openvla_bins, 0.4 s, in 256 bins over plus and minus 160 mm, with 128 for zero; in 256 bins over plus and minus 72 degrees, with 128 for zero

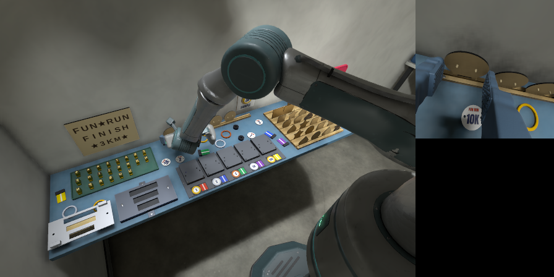R -128 -18 956, -22 -10 97, 93 -31 18, 60. Base. Camera 733, 0 -68 -73

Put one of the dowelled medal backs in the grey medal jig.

132 122 103 132 129 105 153 128 128 128
